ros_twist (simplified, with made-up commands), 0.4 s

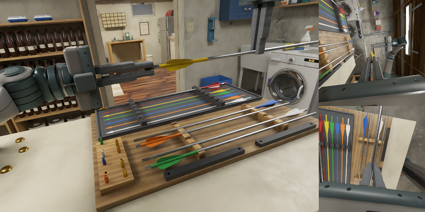R 503 -398 285, -1 0 -100, -98 21 1, 8. L 573 -72 280, -21 -98 0, 1 0 100, 7. Base. Camera 202 128 373, 78 -47 -42, -54 -84 -7

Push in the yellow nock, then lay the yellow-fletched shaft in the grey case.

right_twist: {linear: {x: 0.000, y: -0.005, z: 0.001}, angular: {x: 0.00, y: 0.00, z: 0.00}}
right_gripper: {position: 0.000}
left_twist: {linear: {x: 0.002, y: 0.006, z: 0.000}, angular: {x: 0.00, y: 0.00, z: 0.00}}
left_gripper: {position: 0.019}
cmd_vel: {linear: {x: 0.000, y: 0.000}, angular: {z: 0.000}}
